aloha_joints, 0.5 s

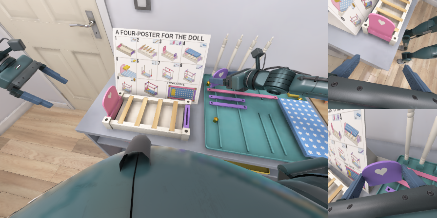R joints 92 85 -113 118 38 -16 -130, 509 -323 138, 80 33 -50, 36 -93 -4, 87. L joints 94 64 -96 81 -53 82 97, 485 311 172, -6 -57 -82, -99 11 0, 107. Torso joints 391. Base. Head -9 52. Camera 104 -12 492, 61 -10 -79, -16 -99 0
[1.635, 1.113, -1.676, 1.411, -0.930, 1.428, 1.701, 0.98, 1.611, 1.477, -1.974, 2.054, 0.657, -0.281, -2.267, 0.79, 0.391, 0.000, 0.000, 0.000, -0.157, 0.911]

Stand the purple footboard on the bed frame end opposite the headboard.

[1.635, 1.113, -1.676, 1.411, -0.930, 1.427, 1.701, 0.98, 1.665, 1.472, -2.102, 2.082, 0.381, 0.061, -2.187, 0.70, 0.392, 0.000, 0.000, 0.000, -0.158, 0.911]
